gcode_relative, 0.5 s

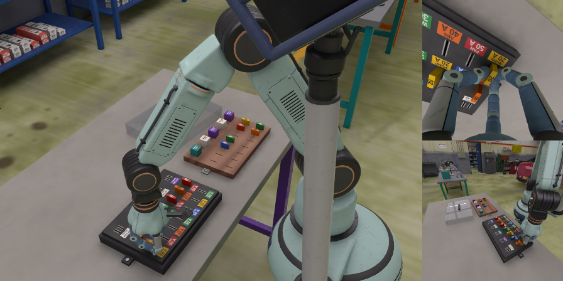R 294 269 54, 0 -1 -100, 0 100 -1, 2, tips 0 -13 144, 5 5 144, -5 5 143. Base. Camera -170 766 904, 40 -68 -62, -86 -51 0

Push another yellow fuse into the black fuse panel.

G91 G1 X0.0 Y0.7 Z9.6 A0.0 B0.0 C0.0 S5.9
M100 (thumb) 0.0 -37.5 26.0
M100 (index) 38.4 25.3 45.5
M100 (middle) -38.1 24.9 44.6
